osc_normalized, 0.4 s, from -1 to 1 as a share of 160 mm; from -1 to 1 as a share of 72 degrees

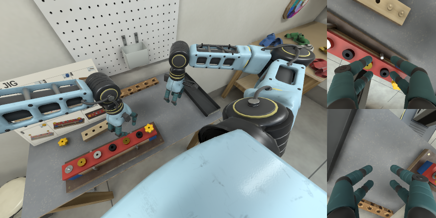R 354 -322 140, 1 0 -100, -37 93 0, 35, tips 18 -26 131, 19 26 131, -19 26 131, -19 -26 131. L 375 -68 134, 0 -1 -100, 33 -94 0, 36, tips 19 26 131, 19 -26 131, -19 -26 131, -19 26 131. Base. Camera 108 -48 577, 43 -37 -82, -64 -76 0

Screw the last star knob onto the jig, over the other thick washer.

[-0.047, 0.254, -0.001, -0.003, -0.002, 0.366, 0.37, 0.000, 0.000, 0.000, 0.000, 0.000, 0.000, 0.000, 0.000, 0.000, 0.000, 0.000, 0.000, 0.284, 0.390, -0.089, 0.000, 0.000, 0.378, 0.36, 0.000, 0.000, 0.000, 0.000, 0.000, 0.000, 0.000, 0.000, 0.000, 0.000, 0.000, 0.000, 0.000, 0.000, 0.000]
